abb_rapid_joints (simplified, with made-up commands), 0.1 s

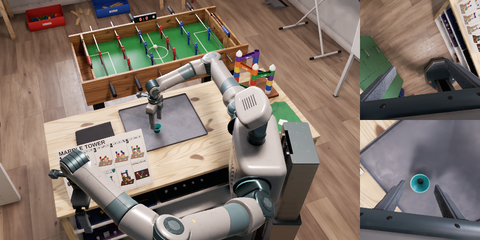R joints 61 78 -75 102 -99 78 45, 497 -545 84, 0 0 -100, -35 -94 0, 76. L joints 131 36 -113 81 121 -98 41, 629 271 500, 0 0 -100, 0 -100 0, 128. Torso joints 736. Base. Camera 295 916 1610, 3 -70 -72, -100 -3 -2
T_ROB_R: MoveAbsJ [61.0,77.7,-75.2,102.3,-99.2,77.8,45.1], v10, fine, tool0;
T_ROB_R: g_MoveTo 76.4;
T_ROB_L: MoveAbsJ [130.8,36.0,-113.4,81.3,121.3,-97.6,40.6], v10, fine, tool0;
T_ROB_L: g_MoveTo 128.0;
Set_torso [736.3];
Set_base [0.0,0.0,0.0];

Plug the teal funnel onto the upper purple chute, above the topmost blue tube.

T_ROB_R: MoveAbsJ [59.5,77.0,-75.8,101.3,-100.1,75.8,44.9], v60, fine, tool0;
Set_base [-0.1,0.0,0.0];
